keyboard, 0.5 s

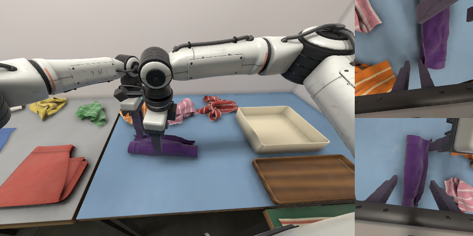R -54 350 285, -5 99 14, 11 -13 98, 92. L -153 399 362, -1 99 -13, -4 -13 -99, 23. Base. Head -15 42. Camera 426, 0 67 74, 100 0 0

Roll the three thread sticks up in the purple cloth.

L> a7 r11 s1 i2
